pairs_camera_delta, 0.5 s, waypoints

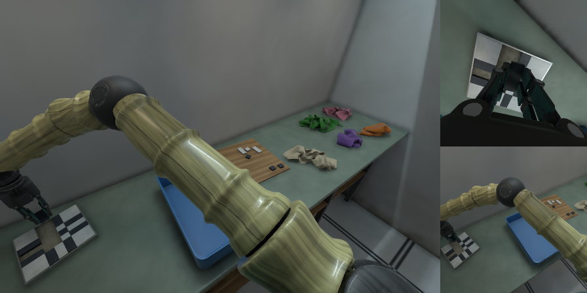R -647 240 680, 0 80 59, 59 -48 65, 25. Base. Camera 706, 0 -80 -60

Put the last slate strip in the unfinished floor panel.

position x=-30 y=+53 z=+18 rotation rx=+0.3 ry=+3.4 rz=+2.8 grip=-6 | base forward=+0 left=+0 turn_left=+0.0
